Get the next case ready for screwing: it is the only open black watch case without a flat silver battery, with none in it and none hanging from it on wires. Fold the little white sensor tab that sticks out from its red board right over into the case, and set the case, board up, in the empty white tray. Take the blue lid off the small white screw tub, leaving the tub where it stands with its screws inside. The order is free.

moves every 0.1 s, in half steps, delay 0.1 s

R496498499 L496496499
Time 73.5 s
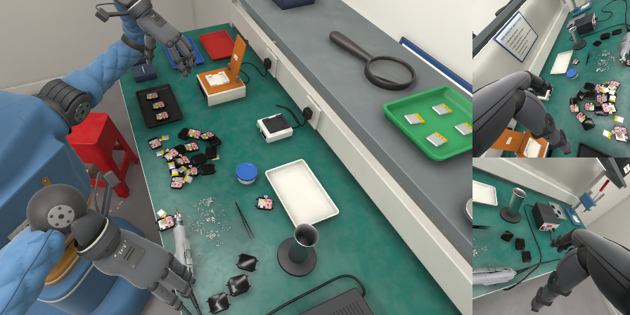C551 R461644294500600500592500462096t517487622i529606624m506607625r482607621e397624243 L449626427500600500408500538096t517513622i529394623m506393625r482393621e412640479

Lm500502500
Lm500519499r501511502
L498498499m500544486r504542495
Li500501500m500556464r505564468
Lm500544457r504554450
Lm500521467r501527455
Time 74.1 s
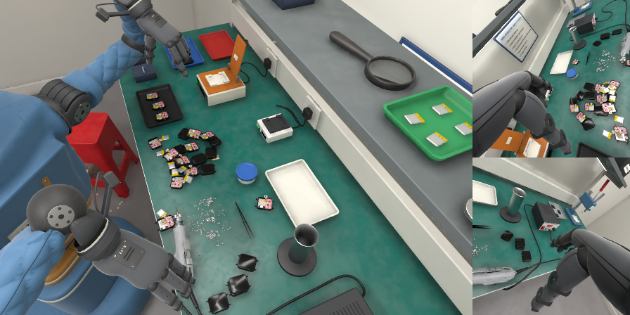C551 R461644294500600500592500462096t517487622i529606624m506607625r482607621e396624243 L449626427500600500408500538074t517513622i529395624m506450594r487455594e412640479

hold
Lm500502493r500501492
Li500501501m500500495r500499494
L506502489500504500500t500494502i499511502r500499496
L521512476501508498500t500489502i498517502
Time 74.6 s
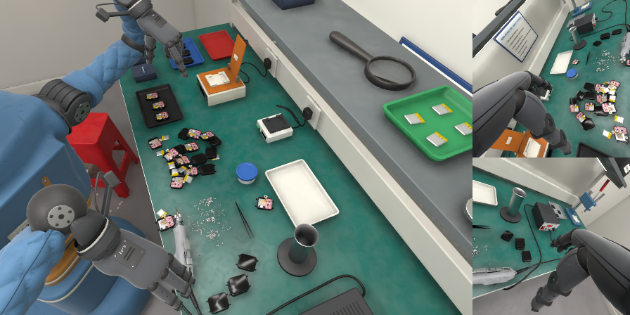C551 R461644294500600500592500462096t517487622i529606624m506607625r482607621e397624243 L450626427500600500408500540069t517512622i529397624m506456575r487460567e412640479

L537524462499514497500t500488502i499514501
L549532449499518497500t500489500i499509499
L556538441497520497500t500491499i500502499
L560540438497522497500t500501500
L562540437497524497500t500489501i499511500m500500499r500500498
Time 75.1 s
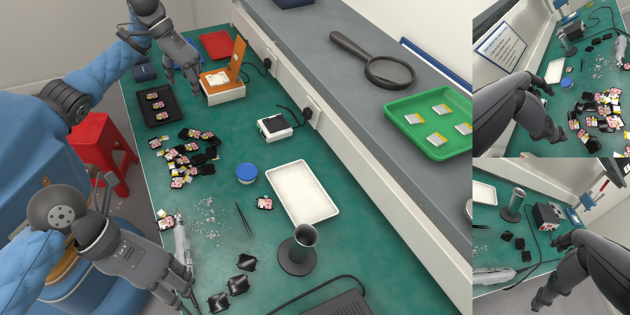C551 R461644294500600500592500462096t517487622i529606624m506607625r482607621e397624243 L465636413501600499416501555046t517497624i527413625m506456575r487460567e414638478

L562540437497522497500t500498500i500501500m500500501r500500499
L562540437497522497500m500500501
L562540437497522497500t500502499m500500501r500500501
L562542437498522495500
L562542437496524494500
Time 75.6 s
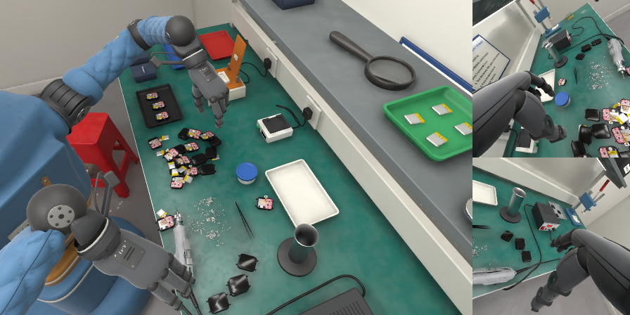C551 R461644294500600500592500462096t517487622i529606624m506607625r482607621e397624243 L483648396502600497430504571043t517494624i527414625m506456575r487460567e421628473

L562540437495524496500e550468458
L564540438497522497500e556470449
L562540437497522497500
L562538437498522495500
L562540437498522495500
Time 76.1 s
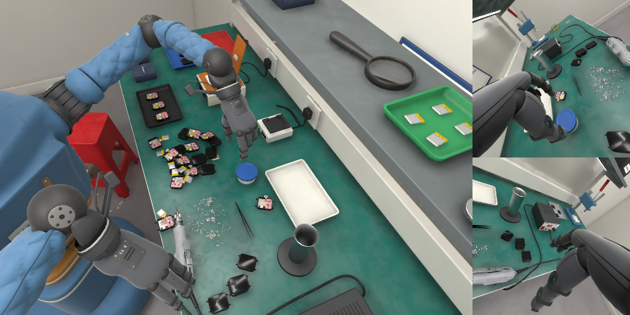C551 R461644294500600500592500462096t517487622i529606624m506607625r482607621e397624243 L501660379503600494447507585043t517494623i527414625m506456575r487460567e436619459

L563540435497522497500
L562538437495522496500
L556536441497522497500
L546528452497518497500
L531518464497512497500
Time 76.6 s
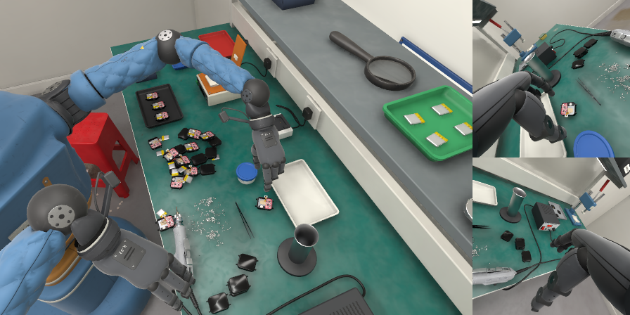C551 R461644294500600500592500462096t517487622i529606624m506607625r482607621e397624243 L518671364503600491465510593043t517494623i527414625m506456575r487460567e451622440

L516510478499506497500
hold
hold
hold
L498496499
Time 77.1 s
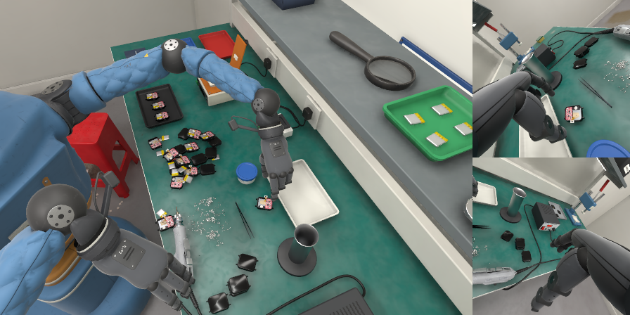C551 R461644294500600500592500462096t517487622i529606624m506607625r482607621e397624243 L521673361503599490468510594043t517494623i527414625m506456575r487460567e453623436

hold
L499500497
L503516492
L507532486
L510540482
L510538482500498500500
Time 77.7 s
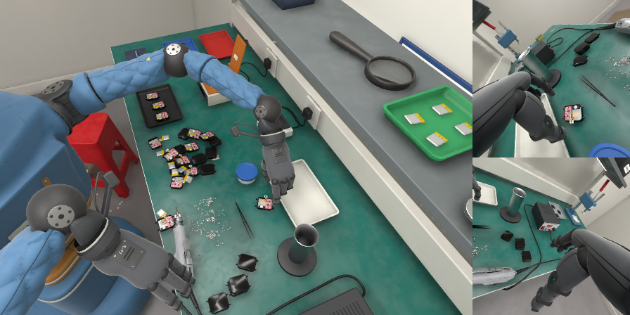C551 R461644294500600500592500462096t517487622i529606624m506607625r482607621e397624243 L523680359503599490468510594043t517494623i527414625m506456575r487460567e455627432

L505532487
L500524494
L497520497
L495518496
L494510494
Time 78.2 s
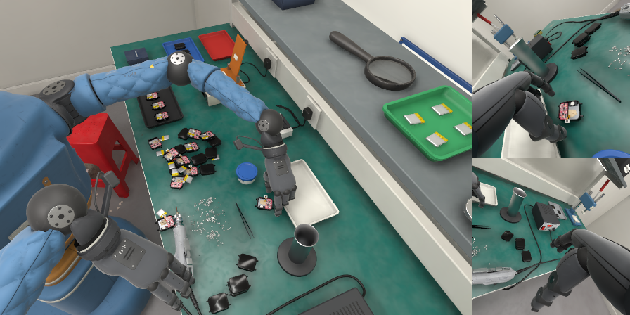C551 R461644294500600500592500462096t517487622i529606624m506607625r482607621e397624243 L524688357503599490467510594043t517494623i527414625m506456575r487460567e456630430

L493500491
L492496493
L492494493
L494492494
L494488494
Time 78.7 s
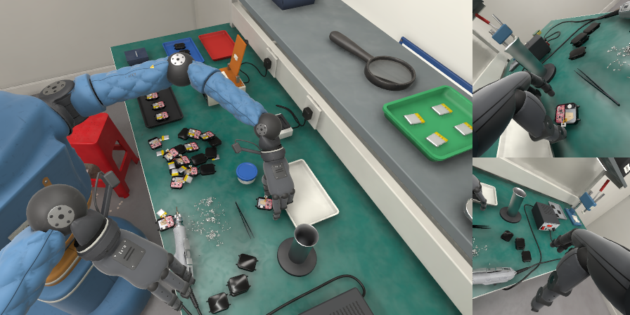C551 R461644294500600500592500462096t517487622i529606624m506607625r482607621e397624243 L523688355503599490467510594043t517495623i527414625m506456575r487460567e456630430

L494486494
L492486493
L489490490
L488492487
L488494485
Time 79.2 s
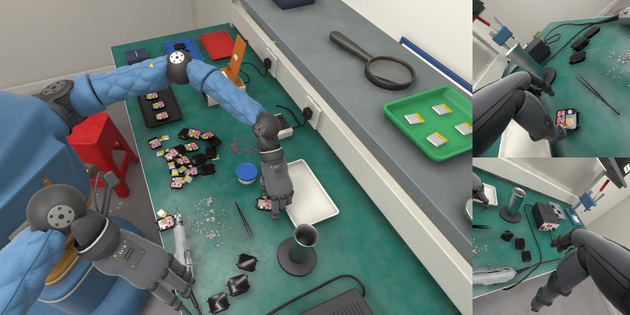C551 R461644294500600500592500462096t517487622i529606624m506607625r482607621e397624243 L521686352503599490467510594043t517494623i527414625m506456575r487460567e456628429

L490494486
L491498489
L491500490
L494500494
L497500497
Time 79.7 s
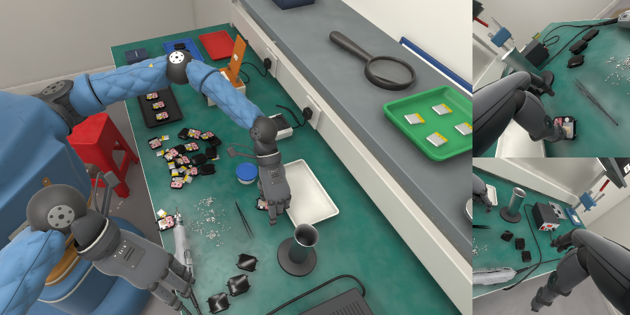C551 R461644294500600500592500462096t517487622i529606624m506607625r482607621e397624243 L520686349503599490467510594043t517494623i527414625m506456575r487460567e456627428

hold
L496496501
L495482502501504498500
L495474507503510499500t500496500i500504500
L495480515504518501500t500494500i499506500m500500499
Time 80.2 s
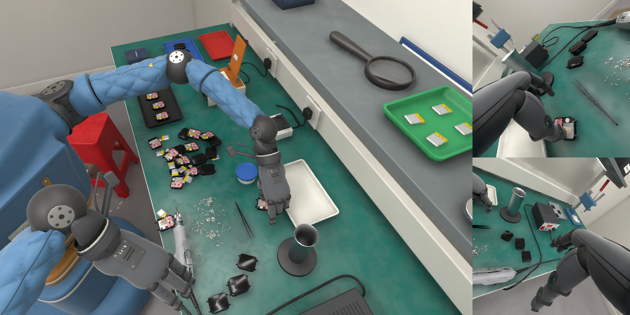C551 R461644294500600500592500462096t517487622i529606624m506607625r482607621e397624243 L519684350503600491471510595043t517494623i527414625m506456575r487460567e456627429

L493490521508526503500t501482499i499518499m500500497r500500498
L492496523508528503500t500500501i500502500m500500499r500500499
L493494521508528503500t500489499i499511499m500500499r500500499
L494496517506522500500t500506500i501492500m500500502r500500501
L494496511504514499500
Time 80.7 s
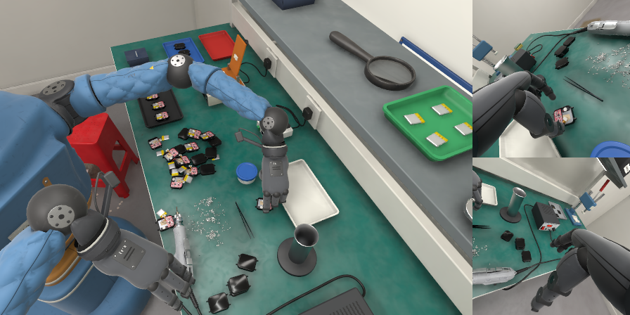C551 R461644294500600500592500462096t517487622i529606624m506607625r482607621e397624243 L518683356500600497494503600025t517482623i526426624m506456574r487460566e457629426

L494496504t500507500i501492501m500500501
hold
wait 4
L496494501
L494492500
hold
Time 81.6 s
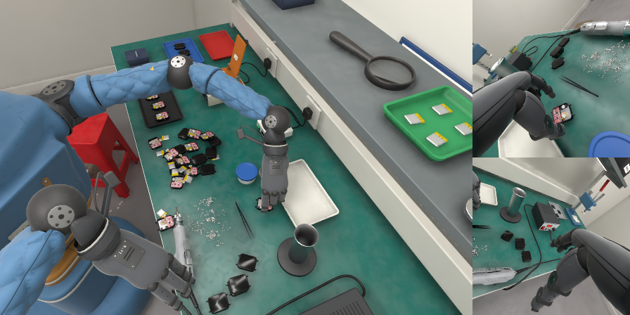C551 R461644294500600500592500462096t517487622i529606624m506607625r482607621e397624243 L518682357500600498497502600036t517489623i527418625m506456575r487460566e457629425

hold
hold
L498512499
L498524499500498500500t500496500i500503500
L498528499t500490500i499508500
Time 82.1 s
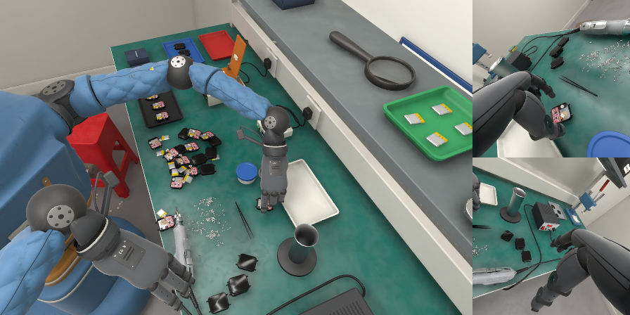C551 R461644294500600500592500462096t517487622i529606624m506607625r482607621e397624243 L518685357500600498496502600035t517489623i527419625m506456575r487460566e458630425

L498526499500498500500t500487500i499512500
L498514499t500489500i499512500
Lt500491500i500506500
Lt500501500i500503499
Lt500497499i499508498m500500498r500500499
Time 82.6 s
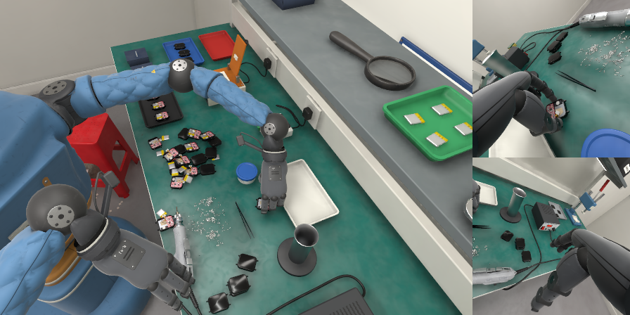C551 R461644294500600500592500462096t517487622i529606624m506607625r482607621e397624243 L518689357500600498495502600020t517478624i526428626m506456575r487460566e458632425

Lt501492498i499513497m500500497r500500497
Lt501488497i499513496
L497498501t501486497i499514496m500500497r500500497
Lm500500497r500500497
Lt502487498i499513497m500500497
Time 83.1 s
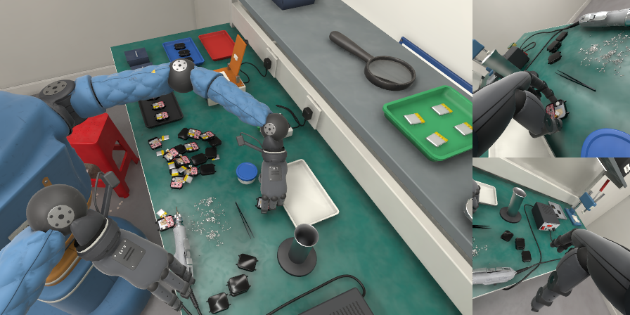C551 R461644294500600500592500462096t517487622i529606624m506607625r482607621e397624243 L518689357500600498495502600019t516479623i525431625m506456571r487460563e458632425

L496494499m500500497r500500497
L496480499
L498464499t503486498m500500497r500500497
L498454499
L496456499m500500497r500499498
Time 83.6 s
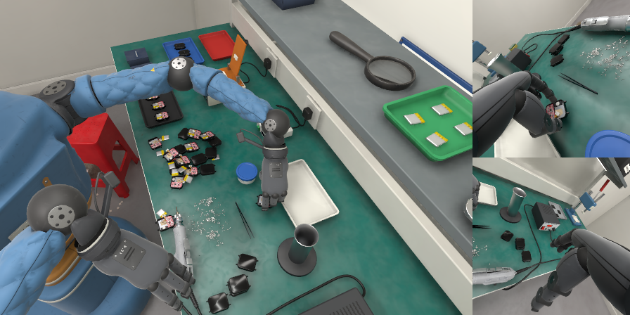C551 R461644294500600500592500462096t517487622i529606624m506607625r482607621e397624243 L518683357500600497495503600019t516479624i525431625m506456566r487460559e457629425

L496472501
hold
Lm500499498r500499499
L496498499
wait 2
L509496510500492500500
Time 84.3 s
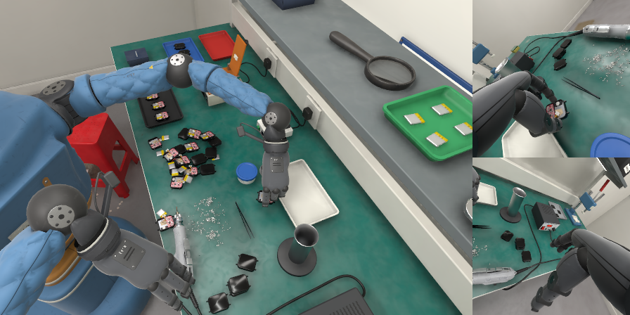C551 R461644294500600500592500462096t517487622i529606624m506607625r482607621e397624243 L518680357500600497495503600020t516479624i526431625m506455563r487458557e457628425

L523496521500482500500
L538496532500474500500
L548494540501468498500
L551494543501466498500
L553494544500466500500
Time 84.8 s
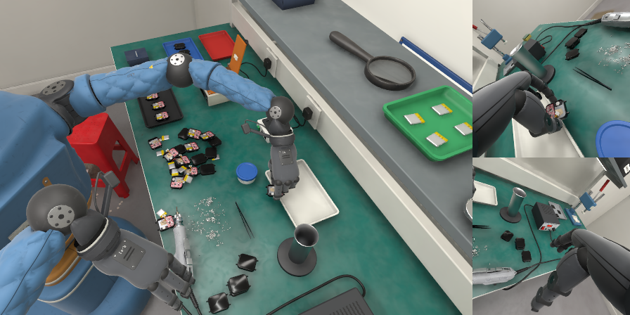C551 R461644294500600500592500462096t517487622i529606624m506607625r482607621e397624243 L528680365500600498474502596020t516479624i526431625m506455563r487458557e457628426

L551498541500466500500
L544504537501468498500
L529520525501478498500
L514534513501490498500t503490498i499510498r500499500
L505534504501496498500t501496499i500503499r500499500
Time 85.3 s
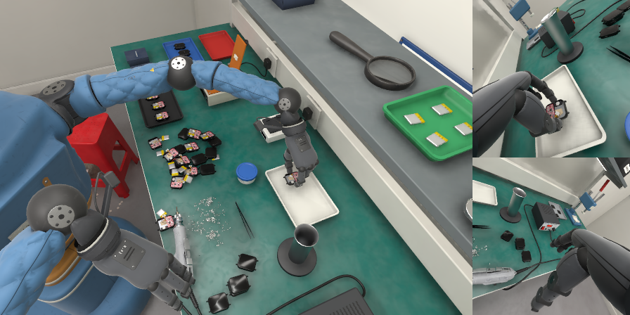C551 R461644294500600500592500462096t517487622i529606624m506607625r482607621e397624243 L540684374501600498450502586019t516479624i526431625m506455563r487458557e458631424

L497522501t500501500i500499500r500501500
L494508498500500500500t499501500i500499500r500501500
Lt500502500i500499500
Lt500503500i500498500
Lt500506500i500494500m500500502r500500502
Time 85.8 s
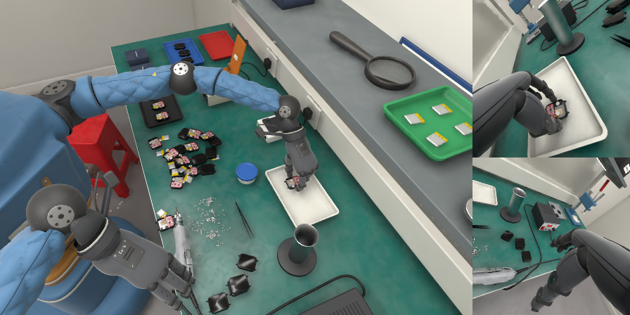C551 R461644294500600500592500462096t517487622i529606624m506607625r482607621e397624243 L541688375501600498449502586023t516481623i526429625m506455563r487458557e458633423

Lt501512500i501489500m500501506r500501505
L496498501t501513500m500500506r500501505
Rm500495500r500499500 Lt501511500m500500506r500501506
Rm500471496r502482501 Lt501507500m500500506r500501505
Rm500446478r504452490
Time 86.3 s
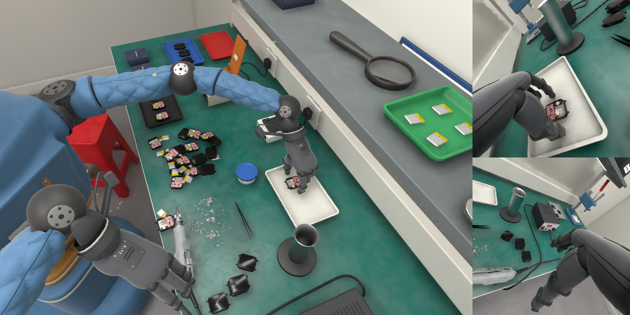C551 R461644294500600500592500462096t517487622i529606624m506606625r482607621e397624243 L541688375501600498449502586039t517492624i527418625m506455569r487459562e458633423

Ri500499500m500446461r505437462 Lt500501500m500501504r500500502
Rm500466455r503454450 Lt500499500r500500501
Rr501480460 Lt500498500
Rr500497479 Lt500497500
Rm500499496r500499491 Lt500496500
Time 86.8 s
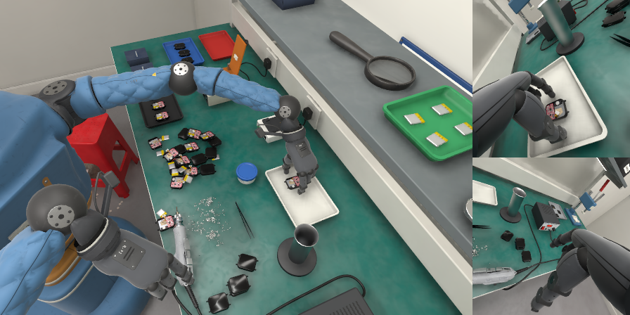C551 R461644294500600500592500462071t517487622i529605624m506545577r487541573e397624243 L541688375501600498449502586042t517495623i527418625m506457575r487460566e458633423

Lt500495500
Lt500495500
Rt500502500i499496501 L496496499t500495500
R505498510505502498500t500507502i499490502e501498503 L496480499
R512502525513502494500t500506502i499493502e501492504 L494458498t500497500
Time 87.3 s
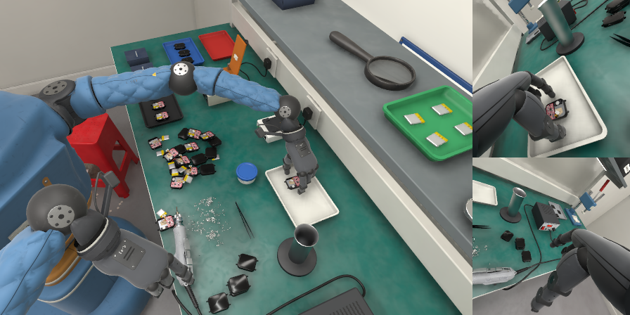C551 R462644294500600500592500462070t517487622i529603624m506544575r487540567e397623243 L541688375500600498449502586037t517490623i527418625m506457575r487460566e458632423

R517504542520504490500t500514504i499483502m500500498r500500498e509504511 L490438503497496503500
R523506555527506488500t500503501i500498500m500500501r500501500e516520516 L483430511494492506500t499503500i500498500
R529510563530506487500t500501499m500500501r500500501 L477450517489486513500t500508500i501494500
R528510565531506485500t500499499i501505499m500500501r500500501 L469476523485480518500
R528512565532506486500t500512502i499487501m500500498r500500499 L466492524483478519500t500505500
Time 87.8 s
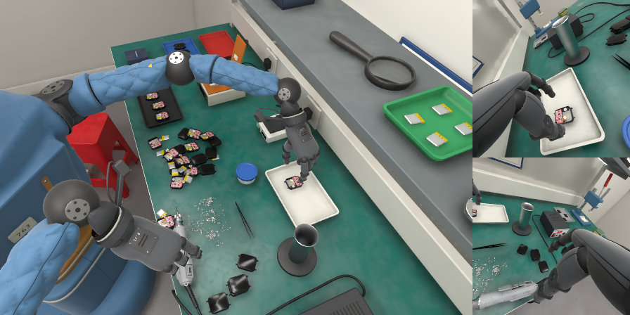C551 R469646309510597523590501457056t517497624i528594626m506544575r487540567e400627248 L537674377494599491442504581041t517493623i527414625m506457575r487460566e455626430

R531512564532506486500t500499500i500501500m500500499r500500499 L468494525483480519500
R531514564532506486500t500504500i500497500 L468492525483480519500
R529516563531506485500t500511500i499492500m500500498r500500498 L466492524483480519500
R528520565531506485500t501521500i499480499m500500497r500500497 L466494526483478519500
R530526566532506486500t500494499i501507499m500500501r500500501 L466494526483478519500
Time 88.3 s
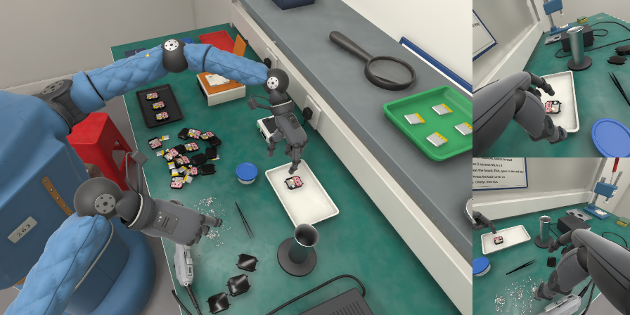C551 R478650328523584549588503453041t517506625i527585626m506544573r487540565e405638255 L528673383480594472426504567046t517496623i527412625m506457575r487460566e449627445

R530534566532506488500 L466494524483480519500
R528540565530508487500 L466494524483480519500
R530544567531508485500 L466494526483480519500
R530548567532506486500 L466494526483480519500
R530552567530506487500e505554546 L466494524483480519500
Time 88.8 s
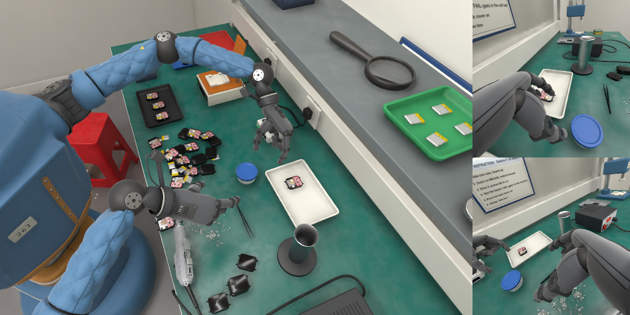C551 R488661348536562570586508449055t517498624i528595625m506544575r487540567e408654266 L519672390471583452413499550046t517496623i527412625m506457575r487460566e440629457

R532556566525506488500e509526548 L465498522483480519500
R530558561516504491500e513500549 L465514515485482518500
R526558553508502496500e514486551 L468532506488486515500
R520546539e509490548 L477538494493492508500
R515532524e504504537 L487534489
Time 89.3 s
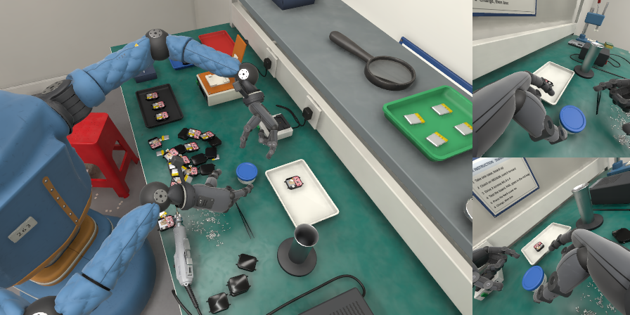C551 R496677366541547578585511448056t517497624i528595625m506544575r487540567e411655279 L511677393468570436407491536046t517496623i527412625m506457575r487460566e433634465

R507516511e501506522 L493520491
Re500504511
R498496499501500498500
R496496499
hold
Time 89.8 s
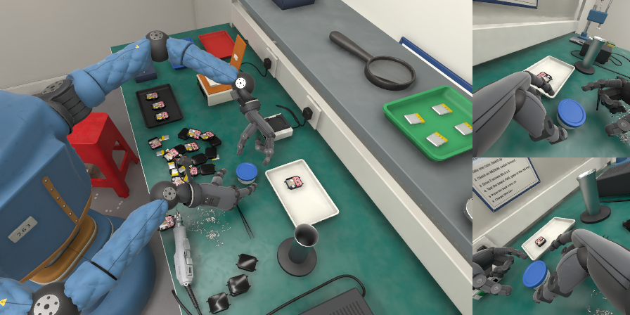C551 R498680369542547578585511448056t517497624i528595625m506544575r487540567e411657281 L510681392468569435407491535046t517496623i527412625m506457575r487460566e433634465

hold
hold
hold
R495494496
hold
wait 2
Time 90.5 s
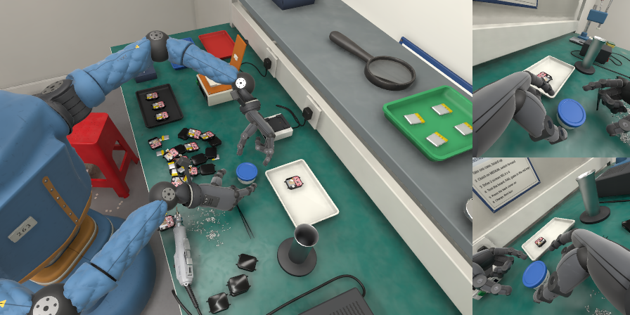C551 R497680368542547578585511448056t517497624i528595625m506544575r487540567e411656281 L510681392468569435407491536046t517496623i527412625m506457575r487460566e433634465

R504504514 L491508489
R512512527 L484520478
R516518533 L482526473
R517516531t500501500i500497500 L482524473t500497500i500502500
R514514528t500507500i499492500 L484522473t500491500i499508500
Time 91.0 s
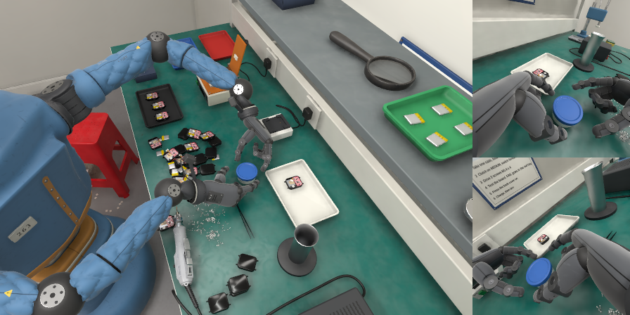C551 R501683374542547578585511448056t517497624i528595625m506544575r487540567e411658290 L508686387468569435407491536046t517496623i527412625m506457575r487460566e434635465

R511512523t500510500i499488500 L486516478t500488500i499511500
R506506513t500510500i499488500 L490508486t500489500i499511500
Rt500509500i499489500 Lt500490500i499511500
Rt500499500i500499500 Lt500501500i500502500
Rt501503500i500496500r500500499 Lt501498500i500505499m500500499r500500499
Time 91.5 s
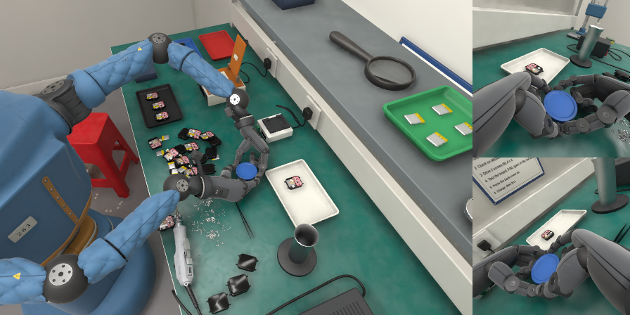C551 R503686378542547578585511448041t517506624i527584625m506544574r487540567e411658295 L506690384469569435407491535032t516487624i526421626m506457575r487460566e435635464

Rt501507500i500492499m500500497r500500497 Lt501493499i499509498m500500497r500500497
Rt500510500i499490499 Lt501491499i499510498
Rm500500497r500500497 Lt501489499i499511498m500500497r500500497
Rt501511500i499490500m500500497r500500497 Lm500500497r500500497
Rt502514500i499487499m500500497r500500497 Lt502486499i499514498m500500497
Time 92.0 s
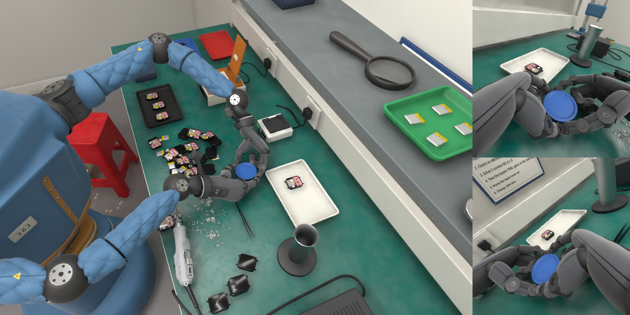C551 R503686378542547578585511448041t516506624i527582625m506544571r487540563e411658296 L506690384468569435407491535031t516487623i526422625m506456571r487460563e435635464

Rt502524498i498478497m500500497r500500497 Lt502477496i498523495m500500497r500500497
Rt503530496i498472494m500500497r500500497 L496498499t503471494i498528492m500500497r500500497
Rt503530496m500500497 L496500499t503471494m500500497
Rt504530496i498471494m500500497r500501498 Lt504470494i498529492m500500497r500499498
R497494497m500500497r500501498 Lm500500497
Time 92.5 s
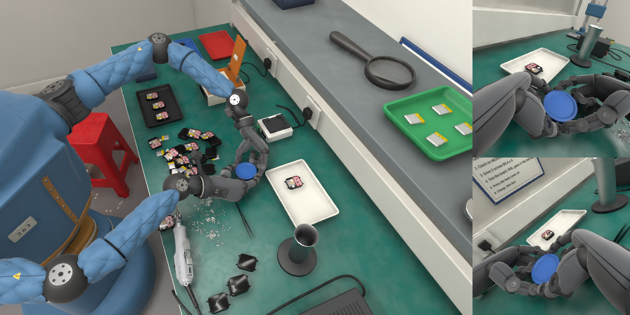C551 R503686378542547578585511448039t515507624i527582625m506544566r487540559e410658296 L506690384469569435407491535030t515486623i526423624m506456567r487460559e435635464

R497492497m500501498 Lm500499498r500499499
R497488497
R496484494r500501499 Lm500499499r500499499
R494482494
R492484493
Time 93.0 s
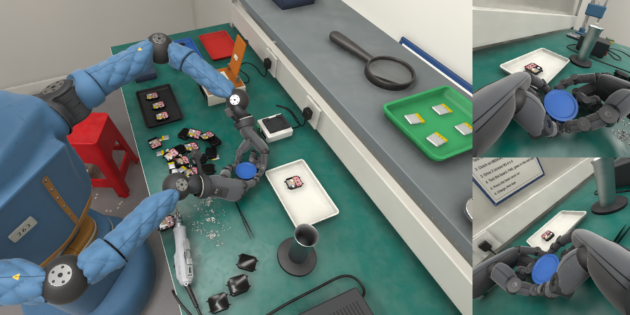C551 R503684378542547578585511448039t514508624i527582625m506545564r487542557e411657294 L506690384468569435407491535030t515486623i526423625m506455564r487458557e435635464

R496482494
R497480497
R496484499t506530496r500501500
hold
hold
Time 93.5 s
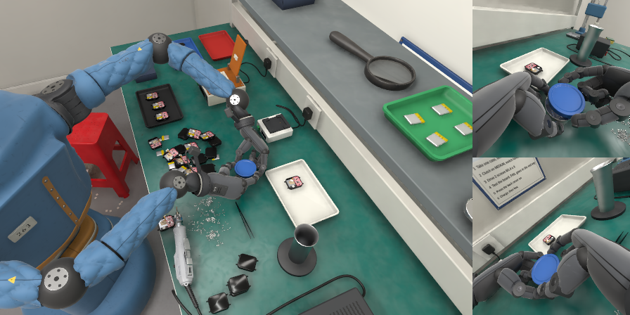C551 R502680377542547578585511448039t515508624i527582625m506545564r486543557e411655293 L506690384468569435407491535030t515486623i526423625m506455564r487458557e435635464

hold
R487496494493498502500t506524497i498476495 Lt503485498i499515497
R477496488485494506500t505520499i498480497 Lt500501500i500501500
R468494483480490510500t505518499i498482498 Li500499500
R460492482475486512500t503516499i498484498 Lt499501500i500499500
